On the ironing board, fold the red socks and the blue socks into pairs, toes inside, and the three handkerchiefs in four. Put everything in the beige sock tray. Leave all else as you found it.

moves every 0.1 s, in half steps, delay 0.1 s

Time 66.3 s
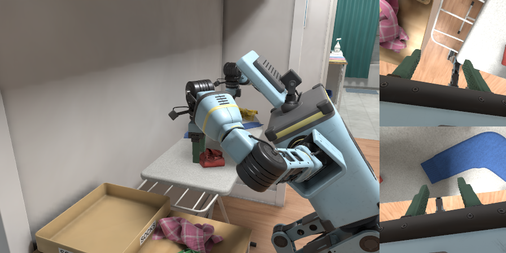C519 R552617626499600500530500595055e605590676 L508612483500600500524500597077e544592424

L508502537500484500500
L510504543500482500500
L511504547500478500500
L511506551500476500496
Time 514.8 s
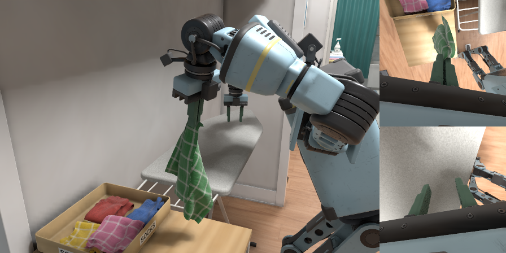C519 R554622607500600500600500495047e611584657 L503565426492597525569488571002e572546387

hold
L501474542504510505500
L503450583507522510500
L504452597510526512500
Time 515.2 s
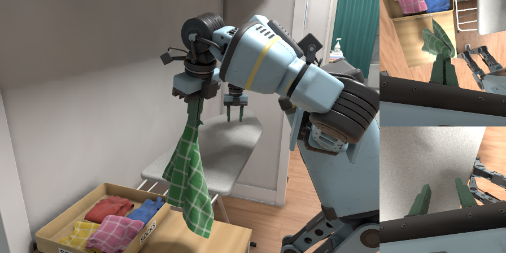C519 R554622607500600500600500495047e612584657 L502563429491596526571488569002e571544388

L500470592512526511500
L495486583512524511500
L494496580511522513500
L494498580509520514500
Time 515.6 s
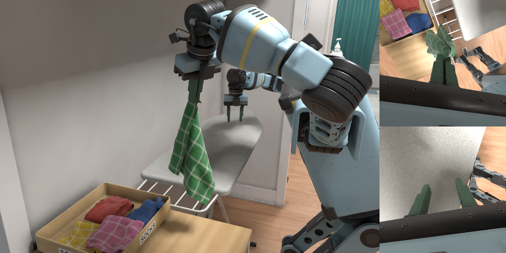C519 R554622607500600500600500495047e612584657 L502556449489593535584490553002e568537394

L494498580509520514500
L493500576507520515500
L492500574506518513500
L493500571506516513500
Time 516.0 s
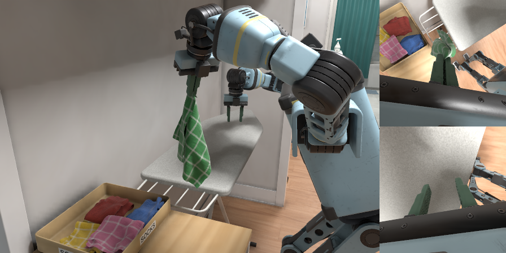C519 R554622607500600500600500495047e611584657 L501556467485590542592497539002e565534398

L493498569506516513500
L494498567506516511500
L495500563506514511500
L495500558506514511500
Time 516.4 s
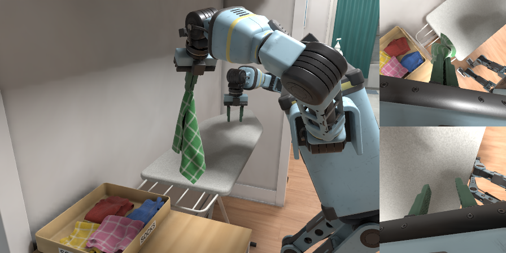C519 R554622607500600500600500495047e611584657 L500556483483586547596504527002e561531404

L495500556505514509500
L494500554504512507500e475500521
L495500550504510507500e474502519
L496500545504510507500e474504517
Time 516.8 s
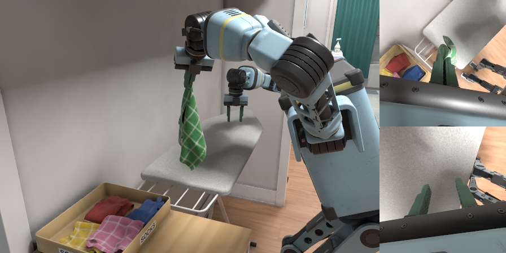C519 R554622607500600500600500495047e611584657 L498556495483584552598510517002e556529409

L497500543504510507500e474508517
L496502539504508507500e478506517
L495502537502508508500e478506517
L497498537502508506500e476508516
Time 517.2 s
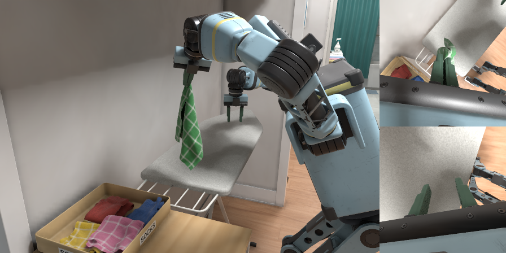C519 R554622607500600500600500495047e611584657 L497556505482581556598514511002e551530413

L498500534504506505500
L497500530504506505500
L496500528501506504500
L496500528501506504500
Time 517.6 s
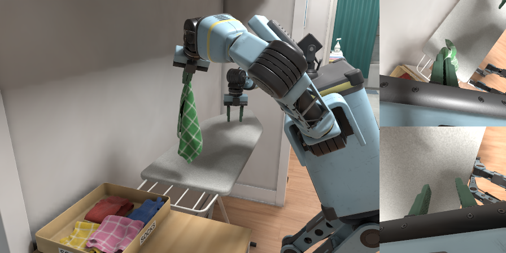C519 R554622607500600500600500495047e611584657 L497556513482579558598519506002e547531417

L498502526501506504500e485506511
L499502515
hold
hold
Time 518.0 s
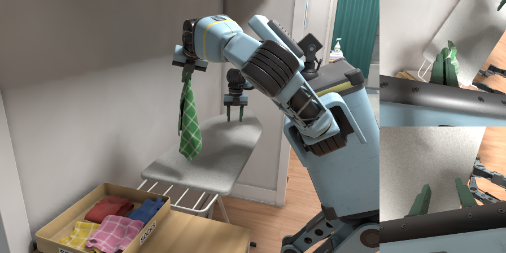C519 R554622607500600500600500495047e612584657 L496556518482579559598521502002e544531420

hold
hold
hold
hold
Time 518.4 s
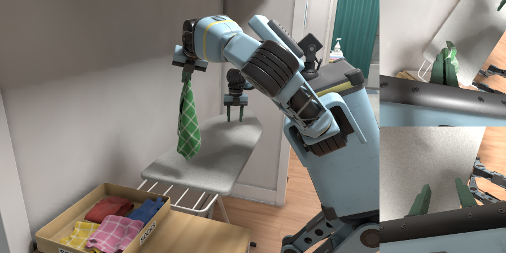C519 R554622607500600500600500495047e612584657 L496556518482578559598521502002e544531420

hold
hold
hold
hold
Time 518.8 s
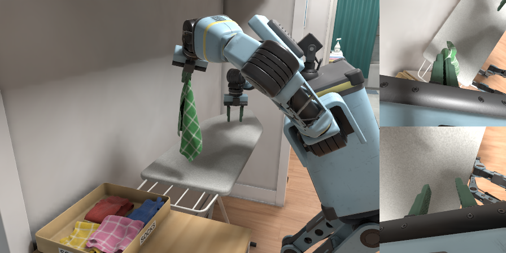C519 R554622607500600500600500495047e612584657 L496556518482578559598521502002e544531420

hold
hold
hold
hold
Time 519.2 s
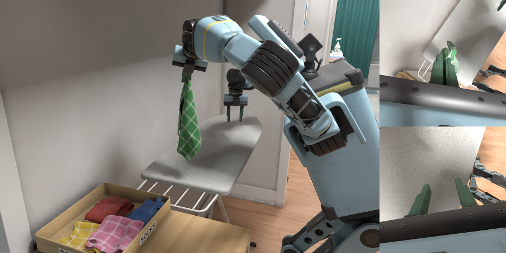C519 R554622607500600500600500495047e612584657 L496556518482578559598521502002e544531420

hold
hold
hold
hold
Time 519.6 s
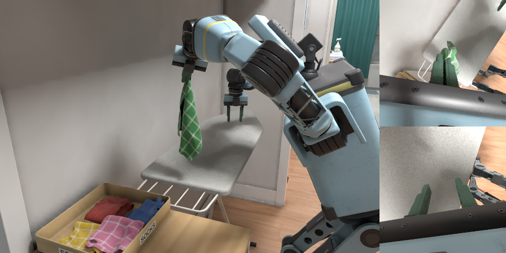C519 R554622607500600500600500495047e612584657 L496556518482578559598521502002e544531420

hold
L500498494503500501500
L500496481507502502500e512506477
L501496464509502503500e521508462
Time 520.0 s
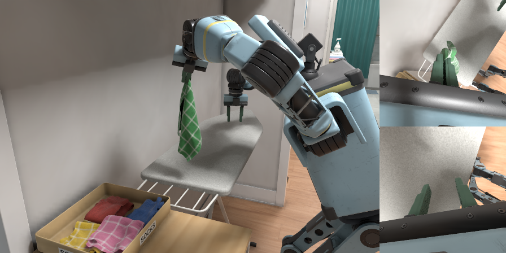C519 R554622607500600500600500495047e612584657 L496556517482578560598521502002e544531419

L501496451514502506500e531514446
L505494442519504507500e538522435
L509496434521506508500e545532429
L514500433526506509500e548540426
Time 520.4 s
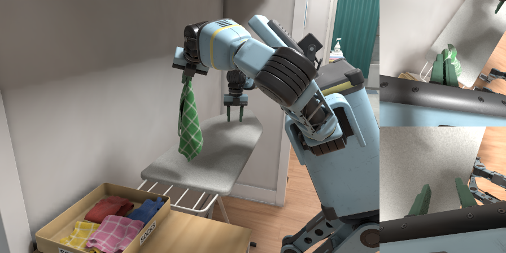C519 R554622607500600500600500495047e612584657 L497555507480570568597524503002e551534408

L520504437528508508500e548550428
L523504447528508508500e543556436
L527508458527510506500e537560444
L528508470527510506500e531558452
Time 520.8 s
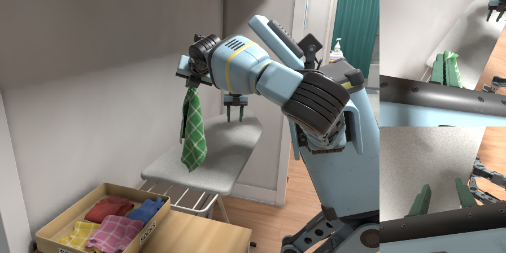C519 R554622607500600500600500495047e612584657 L501556494480553582595530504002e561545392

L527510481523510505500e522556464
L527508487520510504500e517548474
L523508495518510503500e512540479
L519502500513506502500e506528487
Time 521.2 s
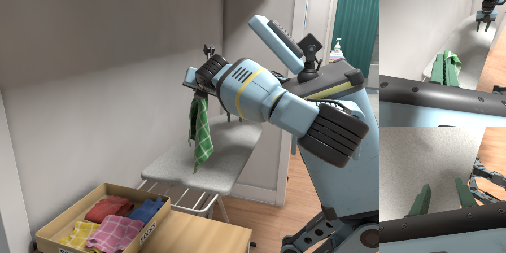C519 R554622607500600500600500495047e612584657 L506557489484538591594533502002e566558384

L513502500507504502500e504518492
L506502500e501508497
Le500500500
L500500500500500500500
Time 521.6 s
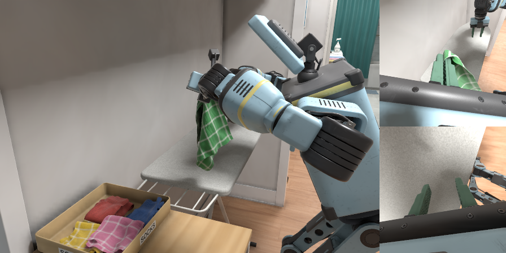C519 R554622607500600500600500495047e612584657 L510558489488530595594534501002e567562382

hold
hold
hold
hold
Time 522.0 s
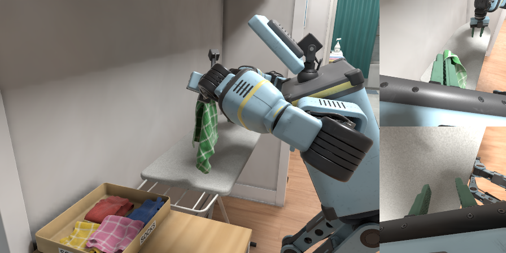C519 R554622607500600500600500495047e612584657 L510558489488530595594534501002e567562382

hold
hold
hold
hold
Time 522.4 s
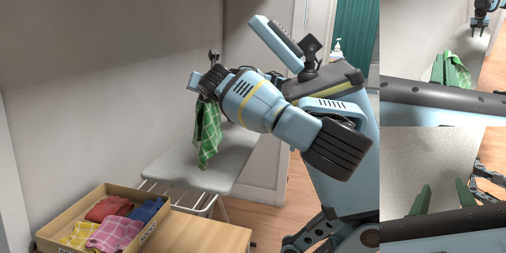C519 R554622607500600500600500495047e612584657 L510558489488530595594534501002e567562382

hold
hold
hold
hold
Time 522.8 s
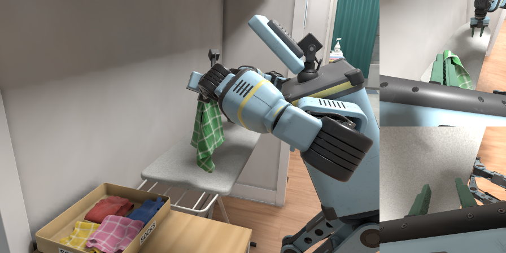C519 R554622607500600500600500495047e612584657 L510558489488530595594534501002e567562382

hold
hold
hold
hold
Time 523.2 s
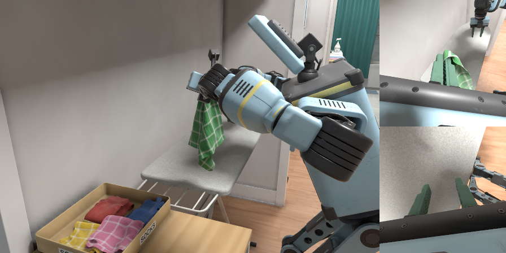C519 R554622607500600500600500495047e612584657 L510558489488530595594534501002e567562382

hold
hold
hold
hold
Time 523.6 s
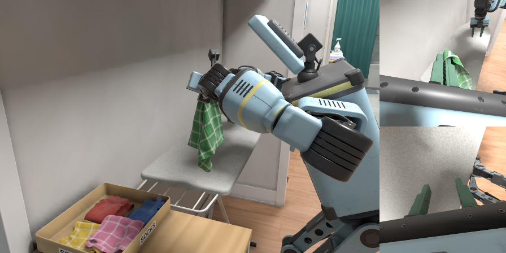C519 R554622607500600500600500495047e612584657 L510558489488530595594534501002e567562382

hold
hold
hold
hold
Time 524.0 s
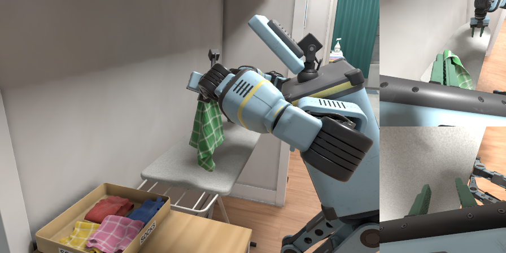C519 R554622607500600500600500495047e612584657 L510558489488530595594534501002e567562382

hold
hold
hold
hold
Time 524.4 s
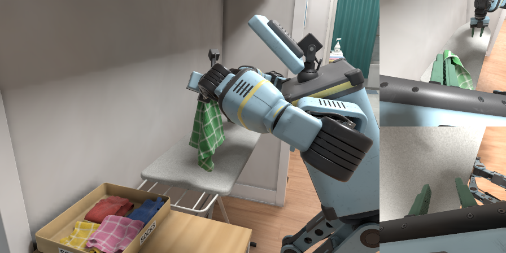C519 R554622607500600500600500495047e612584657 L510558489488530595594534501002e567562382

hold
hold
L500502500504500501500
L500504500511500503500
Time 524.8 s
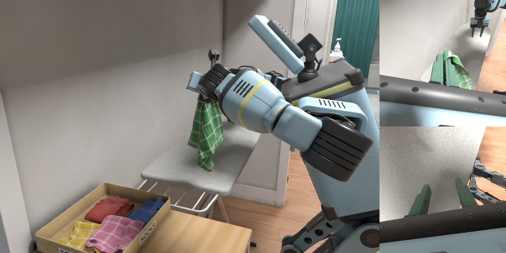C519 R554622607500600500600500495047e612584657 L510558489488529595594535501002e567562382

L500508500516500503500e489560491
L500510500520500504500
L498512501527500504500
L500512500530500507500
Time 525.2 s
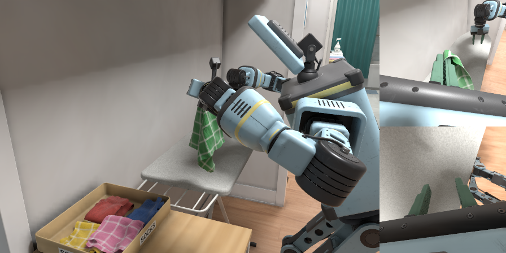C519 R554622607500600500600500495047e612584657 L510560489487516598593536506002e565574380

L500514500532500507500e491602505
L500514500531500505500e490612514
L500512500527500506500e490608522
L500510500523500505500e493596525
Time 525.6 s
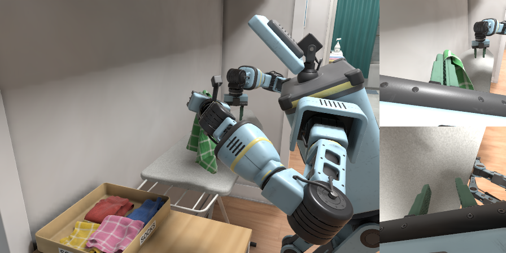C519 R554622607500600500600500495047e612584657 L510563489487492599591538515002e564596381

L500506500516500503500e495572525
L500506500511500503500
hold
L500502500502500499500
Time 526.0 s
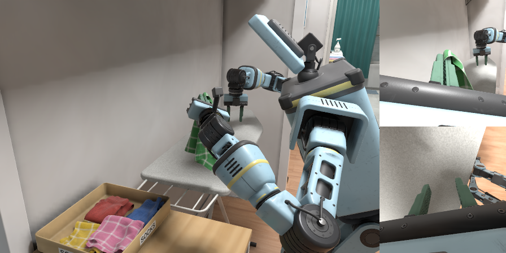C519 R554622607500600500600500495047e612583657 L510564489487480597590539520002e563612386

hold
hold
hold
hold
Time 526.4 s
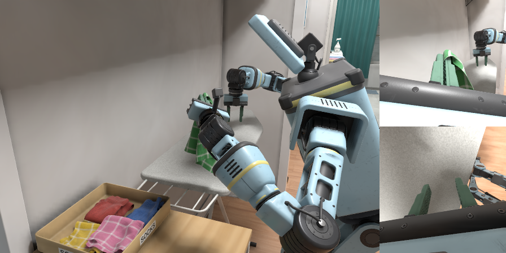C519 R554622607500600500600500495047e612584657 L510564489487480597590538520002e563613386

hold
hold
L499500509496500501500
L495498518494498500500e484482501
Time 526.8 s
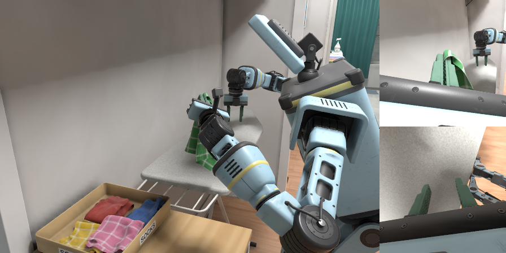C519 R554622607500600500600500495047e612584657 L510564489487480597590539520002e563613386

L493496523492498501500e479476500
L492498528490498501500e477466499
L491496530487496500500e476452497
L490496535485496500500
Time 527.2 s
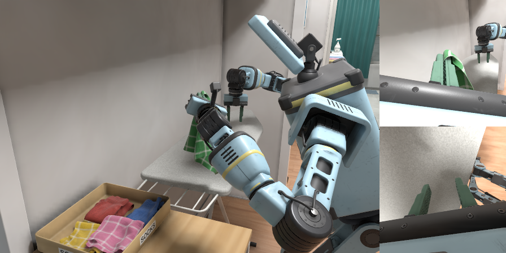C519 R554622607500600500600500495047e611584657 L508564495486487598590540518002e558607386

L491496537485496500500
L489496537485496500500
L487494544484496501500e451488530
L485494553479494500500e434498550
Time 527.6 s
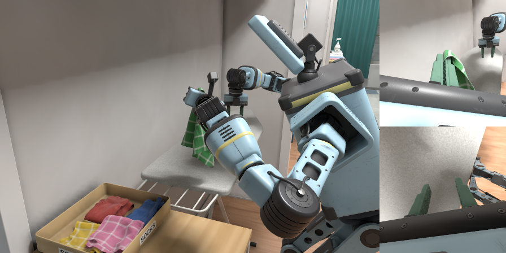C519 R554622607500600500600500495047e611584657 L506563502483497599589542516002e551598388

L482494562475492502500
L480492569473492502500
L479490572473492500500
L479490574471490501500
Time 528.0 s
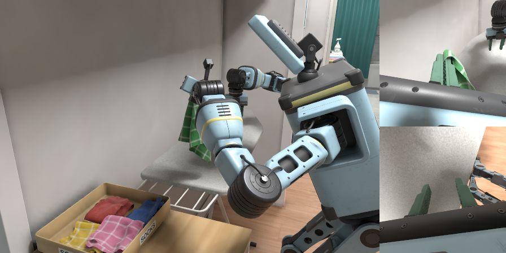C519 R554622607500600500600500495047e611584657 L502561517478517596588546512002e535596401

L479492574469490501500
L477492574469492501500
L479490574471492501500
L481490571471492501500
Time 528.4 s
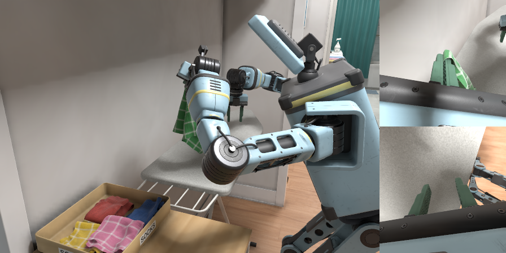C519 R554622607500600500600500495047e611584657 L497560534472538588587549507002e521586421

L481492565473492500500
L481492560475492502500
L484492555477494501500
L486494549479494500500
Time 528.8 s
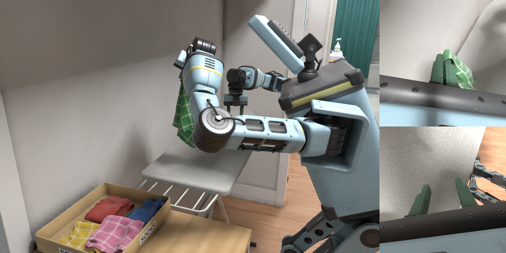C519 R554622607500600500600500495047e611584657 L492558548467555577587550502002e515574441

L487494544484496501500
L487494538486496502500
L489496531488496502500
L492496528487496500500e510468537
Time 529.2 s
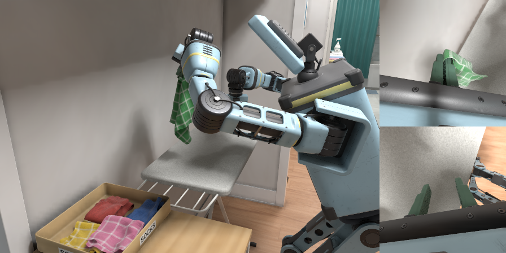C519 R554622607500600500600500495047e611584657 L489557557464564568586550498002e515565455

L495496525490498501500
L496496520492498501500
L496498514494498500500
hold
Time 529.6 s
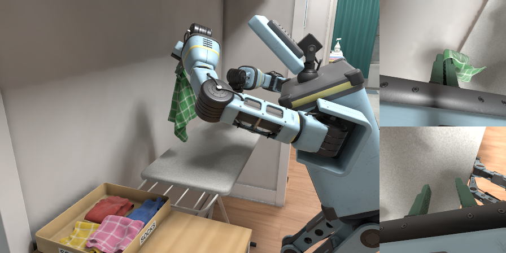C519 R554622607500600500600500495047e611584657 L488556562463569562586550496002e517559463

hold
L499500498
hold
hold
